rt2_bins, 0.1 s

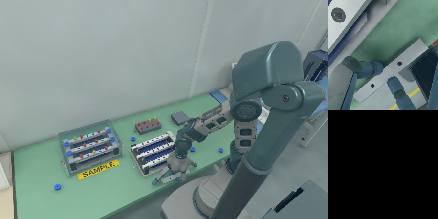R 272 24 17, 0 0 -100, -100 6 0, 17, tips 0 -13 156, 118 0 144, 0 23 157, -118 0 144. Base. Camera -150 453 921, 62 -45 -64, -52 -85 10

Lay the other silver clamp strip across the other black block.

0 128 128 136 128 128 128 251 128 128 128 126 128 129 128 128 128 130 128 129 128 128 128
